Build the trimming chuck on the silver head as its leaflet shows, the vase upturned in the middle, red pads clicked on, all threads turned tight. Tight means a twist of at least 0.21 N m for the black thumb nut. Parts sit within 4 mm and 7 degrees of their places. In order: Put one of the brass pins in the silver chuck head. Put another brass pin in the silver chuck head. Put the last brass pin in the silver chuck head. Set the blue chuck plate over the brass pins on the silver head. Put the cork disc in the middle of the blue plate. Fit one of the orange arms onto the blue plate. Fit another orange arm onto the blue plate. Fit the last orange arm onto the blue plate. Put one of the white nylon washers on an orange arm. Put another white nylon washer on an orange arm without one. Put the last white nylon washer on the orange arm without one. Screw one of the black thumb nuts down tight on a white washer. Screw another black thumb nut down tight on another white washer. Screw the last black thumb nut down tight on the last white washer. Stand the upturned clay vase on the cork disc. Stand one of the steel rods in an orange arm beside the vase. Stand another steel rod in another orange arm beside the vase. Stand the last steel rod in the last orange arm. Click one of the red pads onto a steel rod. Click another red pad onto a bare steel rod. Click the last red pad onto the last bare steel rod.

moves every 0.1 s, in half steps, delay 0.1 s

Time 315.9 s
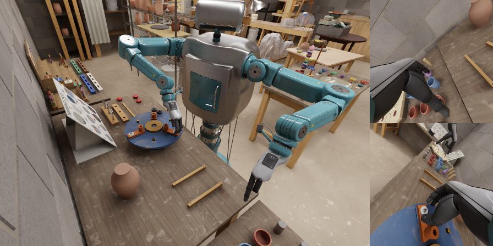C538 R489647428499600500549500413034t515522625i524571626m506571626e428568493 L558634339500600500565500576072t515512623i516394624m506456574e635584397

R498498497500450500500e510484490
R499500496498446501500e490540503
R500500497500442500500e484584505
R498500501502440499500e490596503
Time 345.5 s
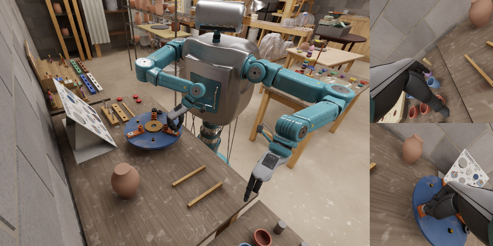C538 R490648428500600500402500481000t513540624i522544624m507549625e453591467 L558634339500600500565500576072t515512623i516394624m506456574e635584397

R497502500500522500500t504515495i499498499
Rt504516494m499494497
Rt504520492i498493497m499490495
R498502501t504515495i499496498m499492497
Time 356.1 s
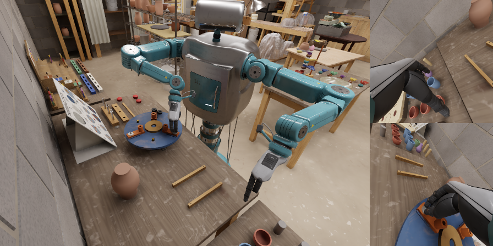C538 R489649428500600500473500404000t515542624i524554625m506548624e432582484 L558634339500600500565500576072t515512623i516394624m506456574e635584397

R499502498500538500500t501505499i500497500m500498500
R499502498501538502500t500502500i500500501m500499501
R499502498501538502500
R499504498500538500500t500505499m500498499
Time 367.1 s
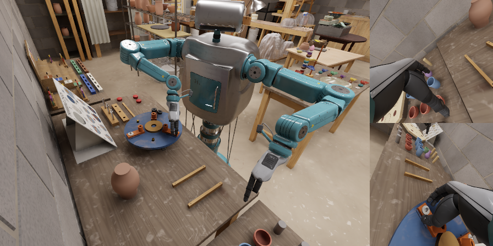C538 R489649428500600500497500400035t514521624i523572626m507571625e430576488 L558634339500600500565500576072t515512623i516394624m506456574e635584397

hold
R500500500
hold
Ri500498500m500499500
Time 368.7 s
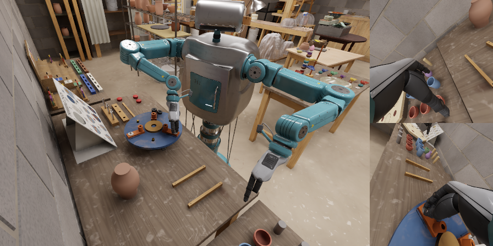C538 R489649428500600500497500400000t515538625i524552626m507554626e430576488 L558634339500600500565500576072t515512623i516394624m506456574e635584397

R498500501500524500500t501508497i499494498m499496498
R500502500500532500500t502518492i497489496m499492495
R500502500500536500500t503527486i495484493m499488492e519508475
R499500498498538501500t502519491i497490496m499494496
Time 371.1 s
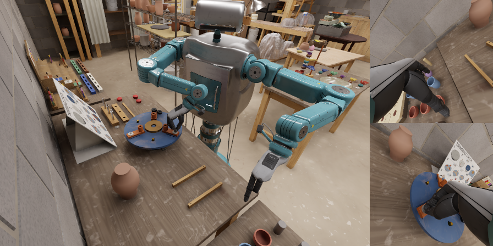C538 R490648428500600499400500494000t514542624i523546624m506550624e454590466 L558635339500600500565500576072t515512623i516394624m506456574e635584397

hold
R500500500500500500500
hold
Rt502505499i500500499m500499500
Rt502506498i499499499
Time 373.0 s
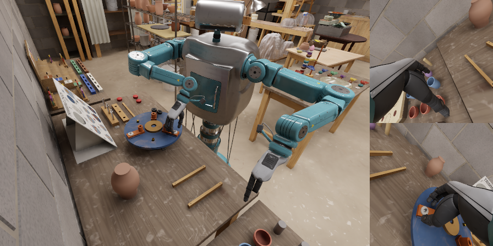C538 R489647427499600500442499418035t515521624i524572625m507572625e439583477 L558634339500600500565500576072t515512623i516394624m506456574e635584397

R500498500499422498500e451474554
R498500501502440499500
R497508500502452499500
R497514500499462498500
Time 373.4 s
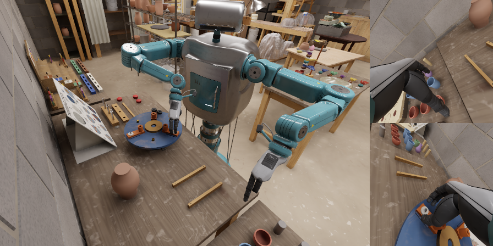C538 R489647428499600500487500401035t515522624i524572625m507572625e430579487 L558634339500600500565500576072t515512623i516394624m506456574e635584397

R497512500499478498500
hold
R500502500
hold
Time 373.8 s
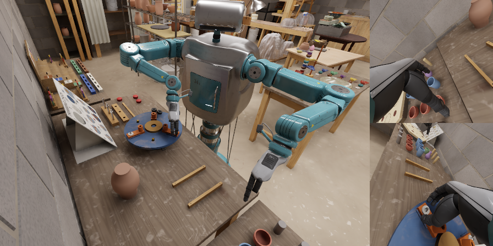C538 R489649428500600499497499400035t515522624i524572625m507572625e429579489 L558634339500600500565500576072t515512623i516394624m506456574e635584397

hold
hold
R502498499503500500500t500502500i500498500m500497500
Rt500505500i500496500m500495500
Ri500496500m500495500
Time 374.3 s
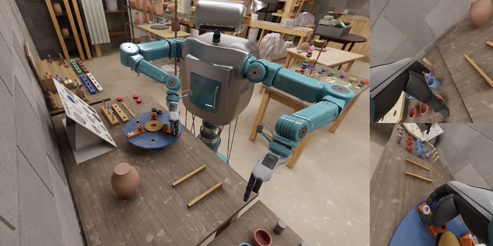C538 R489649428500600500497500400033t515523624i524571625m507571625e429579489 L558634339500600500565500576072t515512623i516394624m506456574e635584397

R500500500t500504500i500496500m500495500
Rt500503500i500496500m500495500
Rt500503500i500496500m500495500
Rt500503500i500496500m500495500
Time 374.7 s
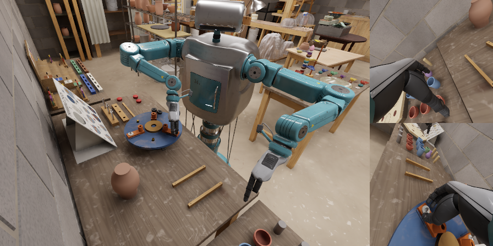C538 R489649428500600501497501400022t515527624i524565625m507564625e429579489 L558634339500600500565500576072t515512623i516394624m506456574e635584397

Rt500504500i500496500m500495500
Rt500504500i500496500m500494500
Rt500504500i500495500m500494500
Rt500504500i500495500m500494500
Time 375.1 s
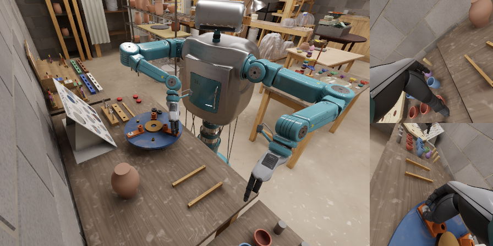C538 R489649428500600501497501400012t516532624i524561625m507557626e429579489 L558634339500600500565500576072t515512623i516394624m506456574e635584397

Rt500504500i500495500m500494500
R500500500500506500500t499504500i500495500
R500500500500520500500t499504500i500495500e510502487
R501500502500532500500t500504500i500495500
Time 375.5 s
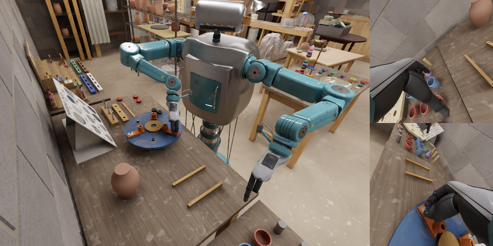C538 R489649427500600501493501400002t515536624i524554626m507551626e430579487 L558634339500600500565500576072t515512623i516394624m506456574e635584397

R501500502500536500500t500504500
R500500500500538500500t500505500
R500502500500538500500t501505498i499497498m499496498
R503502500500536500500t501506498i498496499m499495498e522506473
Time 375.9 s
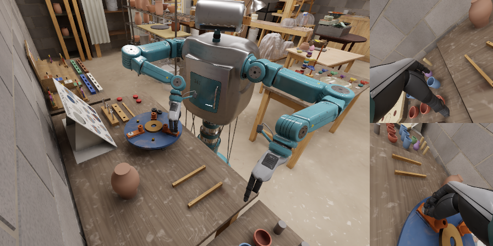C538 R489648428500600500467501406000t515539625i525551626m507551626e434582483 L558634339500600500565500576072t515512623i516394624m506456574e635584397

R502502499501536502500t501507498i498495499m499494498
R500500500500536503500
R500502500498538501500
R500502500500538500500t501507498
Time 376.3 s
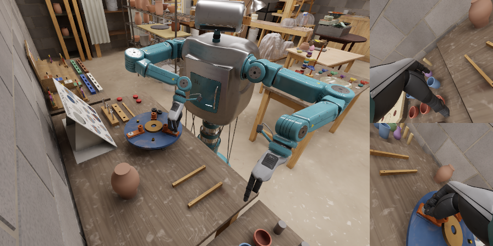C538 R489648428500600500444500417000t515541624i523549625m506547625e439584477 L558634339500600500565500576072t515512623i516394624m506456574e635584397

R500502500500536500500m500497499
R500502500501536502500
R500502500501536502500i500497499e527510479
R500502500500536500500e525504480
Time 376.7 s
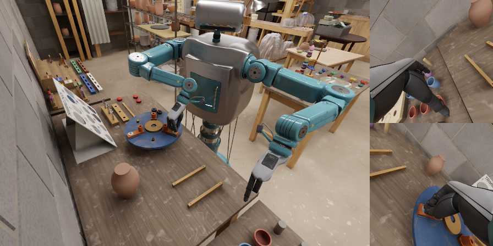C538 R489648428500600500423500436000t515541624i523548625m506547625e444587473 L558634339500600500565500576072t515512623i516394624m506456574e635584397

R499502498500538500500e525500480
R499502498500538500500t501507498
R500502500500536500500m500496498
R500502500500536500500
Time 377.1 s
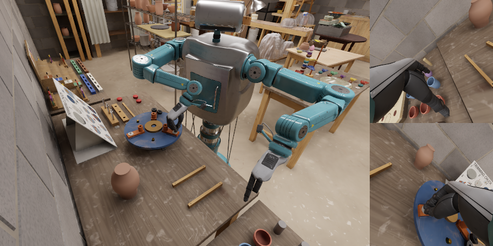C538 R489648428500600500409500459000t515541624i524548625m506546625e449589469 L558634339500600500565500576072t515512623i516394624m506456574e635584397

R499502498501536502500t501507498i499497499
R499502498501536502500e523508487
R499502498500536500500e522494486
R500502500500530500500e519488488
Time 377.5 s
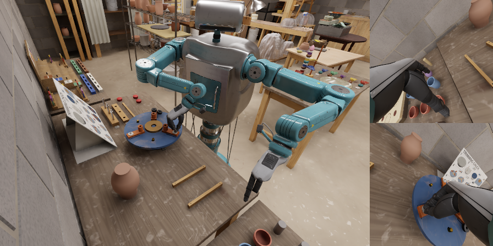C538 R490648428500600501401500484000t516541625i524547624m507546625e453590467 L558634339500600500565500576072t515512623i516394624m506456574e635584397

R498502501500516500500
hold
Rt500508497
hold
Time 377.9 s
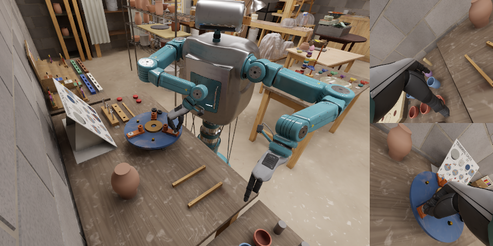C538 R490648428500600500400500495000t516540625i524547625m507546625e454589466 L558634339500600500565500576072t515512623i516394624m506456574e635584397

Rt500507498i499499500m499499499
R499502498500496500500t500498500i501507502m500508501
R499498498500488500500t499486500i501518502m500519501
R499490498501476502500t500482500i501521501m501526502
R497488500500458500500i500521499m500521500e477490513
R499490498500438500500m500509499e460494524
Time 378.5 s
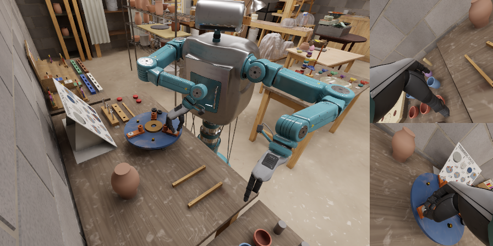C538 R489647427500600501402500482024t515527625i525564626m507567626e452587467 L558634339500600500565500576072t515512623i516394624m506456574e634584397

R500496500500422500500i499505499e451484531
R500500500500410500500
R500500500499406498500
R500500500500406497500e435466559
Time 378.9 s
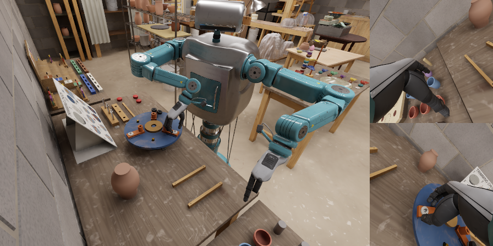C538 R489647427499600500428500431035t515522625i524572625m507572625e441583475 L558634339500600500565500576072t515512623i516394624m506456574e635584397

R500500500502414499500
R500498500500428500500
R500502500499444498500
R497512500500456497500
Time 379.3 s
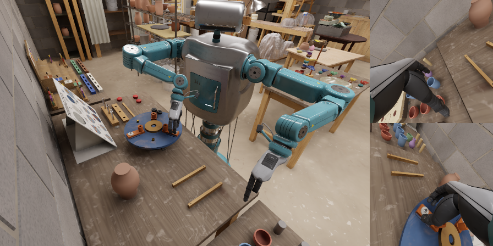C538 R489646427499600500478500402035t515522625i524572625m507572625e431579485 L558634339500600500565500576072t515512623i516394624m506456574e635584397

R494514499500468497500e485494522
R497510500500484500500e493496511
R500502500500496500500
hold
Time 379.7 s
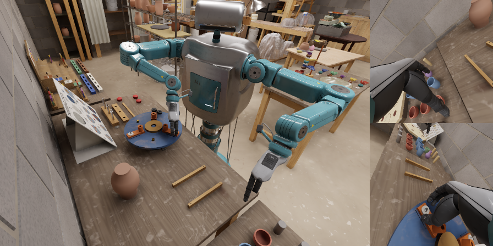C538 R489649427500600500497500400035t515522625i524572625m507572625e429578488 L558634339500600500565500576072t515512623i516394624m506456574e635584397

hold
hold
Rt500507500i500497501m500495501
R500500503
Rt500506500i500496500m500495500
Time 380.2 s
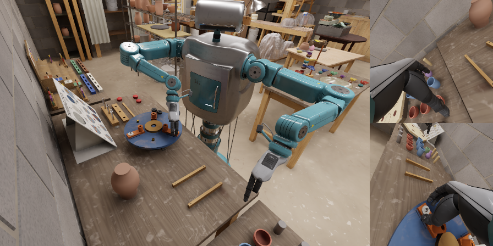C538 R489649427500600501497501400030t515525625i524570626m507570626e429578489 L558634339500600500565500576072t515512623i516394624m506456574e635584397

Rt500505500i500494500m500494500
R500502500t500505500i500494500m500494500
Ri500494500m500494500
Rt500505500i500494500m500494500
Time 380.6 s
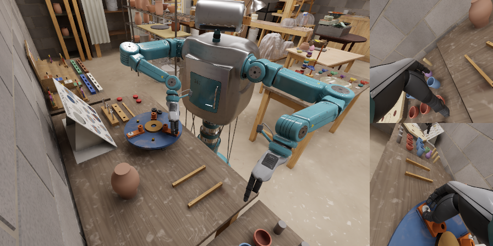C538 R489649428500600501497501400016t516532625i524564626m507563626e429579489 L558634339500600500565500576072t515512623i516394624m506456574e635584397

Rt500505500i500494500m500494500
Rt500505500i500494500m500494500
Rt500505500i500493500m500494500
R500500500500502500500t499505500i500493500m500494500
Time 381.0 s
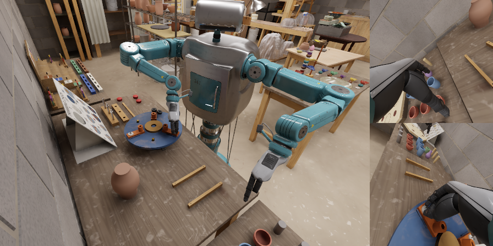C538 R489649428500600500497500400004t516537625i524557626m507555626e429579489 L558634339500600500565500576072t515512623i516394624m506456574e635584397

R500500500499514498500t500502499i500497499m499498499
R500500500500528500500t500507497i499496497m499497497
R500500500500536500500t500508497
R500500500498538501500t501511497i499494497m500494498
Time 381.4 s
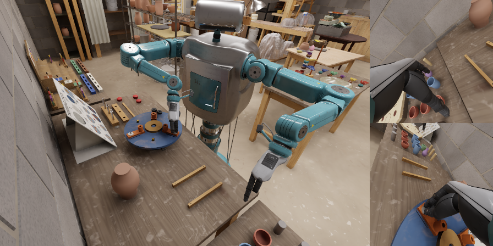C538 R489649428500600500483501401000t515540624i524553626m506551624e431581486 L558634339500600500565500576072t515512623i516394624m506456574e635584397

R500500500498538501500t501509498i499495499m500496500e522508473
R499500498500536500500
R500502497500536500500
R499502498501536502500
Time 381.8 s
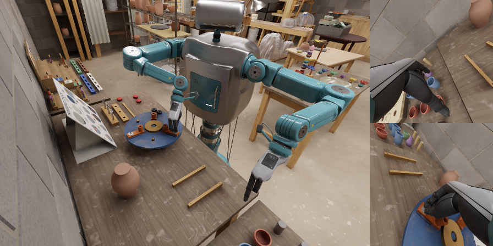C538 R489649428501600500458500409000t515541625i524551625m506548624e435583481 L558634339500600500565500576072t515512623i516394624m506456574e635584397

R500502500501538502500
R499502498500538500500e526510475
R499502498500536500500
R499502498500536500500
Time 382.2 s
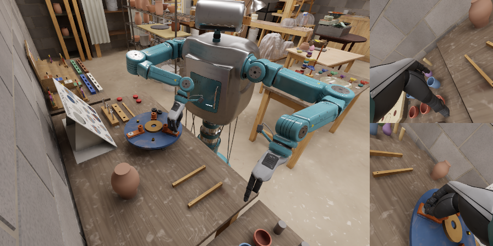C538 R489648428500600500435500424000t515541624i524550625m506548624e440585476 L558634339500600500565500576072t515512623i516394624m506456574e635584397

R500502500500536500500
R500504500501538502500
R499504498501538502500e527502479
R497504500500536500500
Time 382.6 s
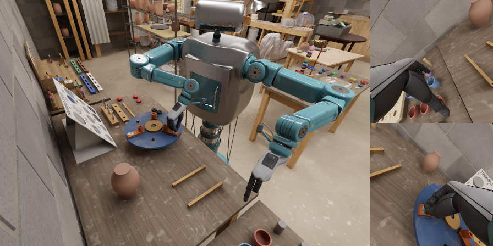C538 R489648428500600500417500444000t515542624i523549625m506548625e446588471 L558634339500600500565500576072t515512623i516394624m506456574e635584397

R497504500500536500500
R498504501500538500500
R498504501501538502500e522510486
R497504500503536500500
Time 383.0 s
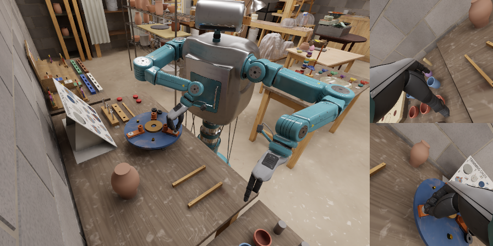C538 R490648428500600499405500469000t515542624i523549625m506548625e451590468 L558634339500600500565500576072t515512623i516394624m506456574e635584397

R497504500503536500500e520502487
R498504501500534500500e520492487
R498504501500522500500
hold
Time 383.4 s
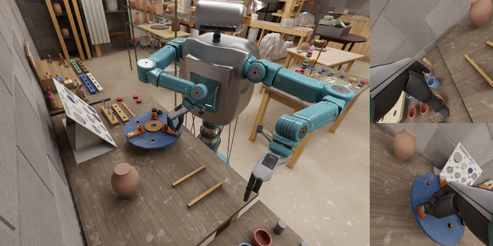C538 R490648428500600499400500493000t515542624i523549625m506549625e454590466 L558634339500600500565500576072t515512623i516394624m506456574e635584397

hold
R500500500500500500500
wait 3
R497504500500498500500
R496504501502494499500t500502499i500502500m500502500
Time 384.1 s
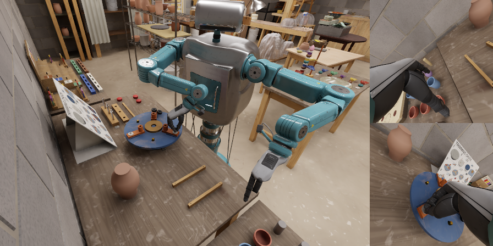C538 R490648428500600499400500494000t515542624i524549625m506549625e454590466 L558634339500600500565500576072t515512623i516394624m506456574e635584397

R496496501503482500500t500491500i501512501m500513501
R497490500501466502500t500482500i501519501m501518501
R499490498500444500500t500481500i501518500m500519500e469492519
R500494500499428498500t500488500i500512500m500512500e455492530
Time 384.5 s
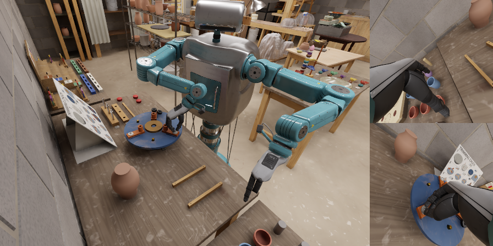C538 R489647427500600500403500476017t515530625i524563626m507563626e450587468 L558634339500600500565500576072t515512623i516394624m506456574e635584397

R500500500499416498500
R500500500500408500500
R500500500500406500500e438466554
R500500500500408500500
